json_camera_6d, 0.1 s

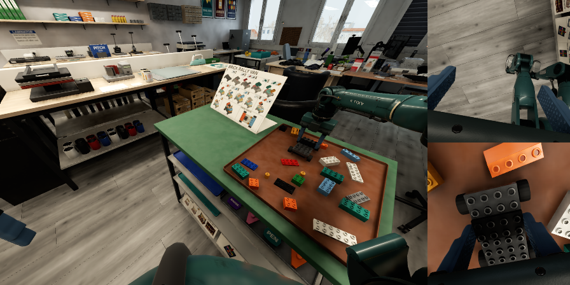R 417 -3 637, 1 78 62, 69 45 -57, 63. L -376 167 230, 0 78 63, 97 -14 17, 110. Base. Head -13 38. Camera 1296, 0 -79 -61
{"right": {"position": [0.417, -0.003, 0.637], "rotation": [0.726, -0.432, 0.534, 0.687, 0.448, -0.572], "gripper": 0.063}, "left": {"position": [-0.376, 0.167, 0.230], "rotation": [-0.225, -0.609, 0.760, 0.974, -0.143, 0.174], "gripper": 0.110}, "base": [0.000, 0.000, 0.000], "head": [-0.219, 0.666]}

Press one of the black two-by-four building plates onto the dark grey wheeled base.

{"right": {"position": [0.417, 0.008, 0.645], "rotation": [0.726, -0.426, 0.540, 0.687, 0.441, -0.577], "gripper": 0.053}, "left": {"position": [-0.375, 0.164, 0.232], "rotation": [-0.225, -0.607, 0.762, 0.974, -0.140, 0.176], "gripper": 0.110}, "base": [0.000, 0.000, 0.000], "head": [-0.219, 0.666]}
